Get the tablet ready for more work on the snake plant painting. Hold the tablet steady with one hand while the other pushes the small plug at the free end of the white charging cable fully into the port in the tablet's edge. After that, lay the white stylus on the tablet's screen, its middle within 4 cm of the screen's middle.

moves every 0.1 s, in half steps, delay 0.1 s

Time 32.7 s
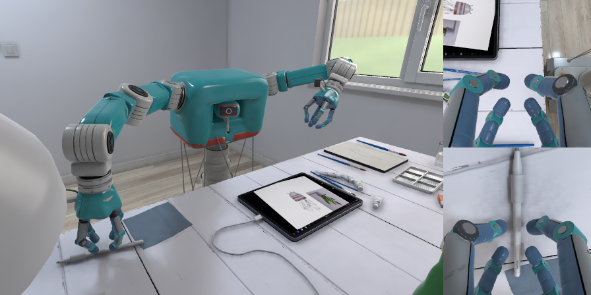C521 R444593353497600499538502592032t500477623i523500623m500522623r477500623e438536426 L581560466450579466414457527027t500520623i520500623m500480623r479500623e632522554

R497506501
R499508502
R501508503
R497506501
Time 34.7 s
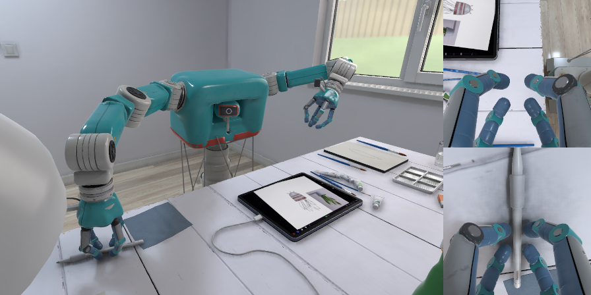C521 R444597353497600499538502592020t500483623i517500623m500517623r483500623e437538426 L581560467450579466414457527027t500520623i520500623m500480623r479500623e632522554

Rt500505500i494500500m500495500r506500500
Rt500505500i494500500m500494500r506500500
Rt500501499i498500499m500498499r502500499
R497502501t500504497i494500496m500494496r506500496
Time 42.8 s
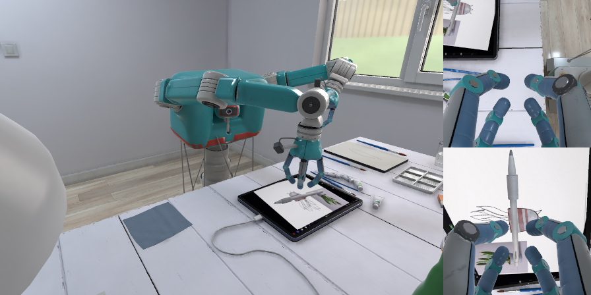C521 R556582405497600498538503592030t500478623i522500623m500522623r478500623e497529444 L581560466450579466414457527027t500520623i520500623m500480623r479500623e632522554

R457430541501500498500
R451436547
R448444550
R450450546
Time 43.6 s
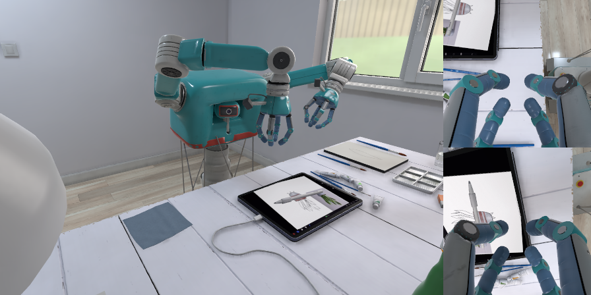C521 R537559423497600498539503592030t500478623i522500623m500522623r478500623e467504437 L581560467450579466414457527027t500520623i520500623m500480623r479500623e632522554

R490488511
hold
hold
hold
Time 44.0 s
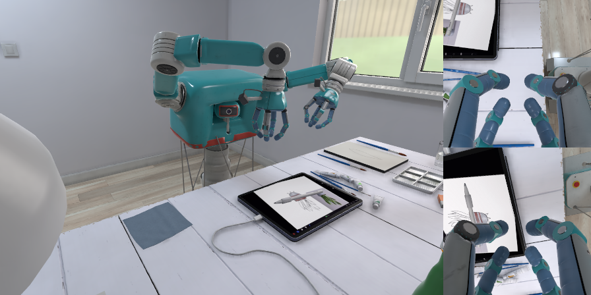C521 R536558424497600498539502592030t500478623i522500623m500522623r478500623e465504438 L581560466450579466414457527027t500520623i520500623m500480623r479500623e632522554

hold
hold
hold
hold
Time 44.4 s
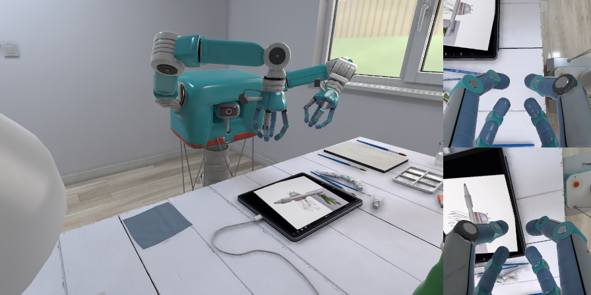C521 R536558424497600499539502592030t500478623i522500623m500522623r478500623e465504438 L581560467450579466414457527027t500520623i520500623m500480623r479500623e632522554

hold
hold
hold
hold
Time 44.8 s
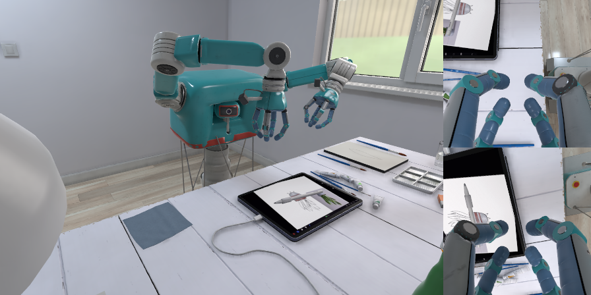C521 R536558424497600499539502592030t500478623i522500623m500522623r478500623e465504438 L581560467450579466414457527027t500520623i520500623m500480623r479500623e632522554

done
